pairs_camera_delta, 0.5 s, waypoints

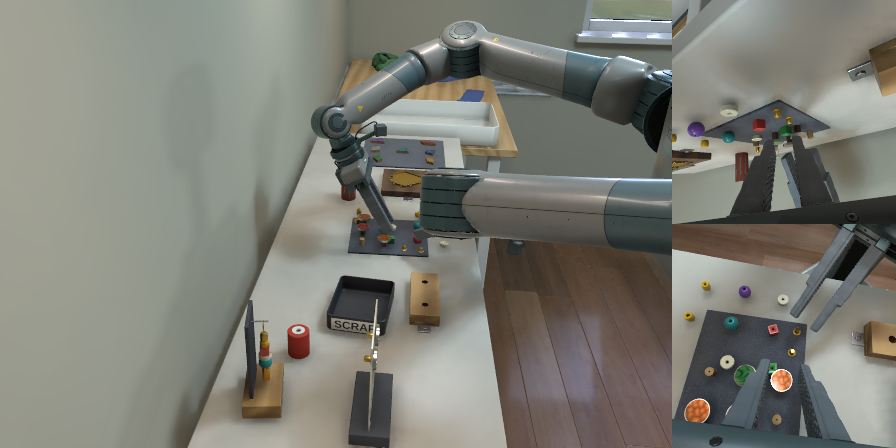R 113 -3 1431, 48 81 33, -11 43 -90, 36. L 193 16 1404, -69 24 68, -58 38 -72, 22. Base. Camera 722, 1 -89 -46

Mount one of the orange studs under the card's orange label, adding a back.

R: position x=+0 y=+2 z=+3 rotation rx=+1.6 ry=-0.3 rz=-1.2 | L: position x=+1 y=+2 z=+11 rotation rx=+0.5 ry=-0.6 rz=+0.9 | base forward=+0 left=+0 turn_left=+0.0
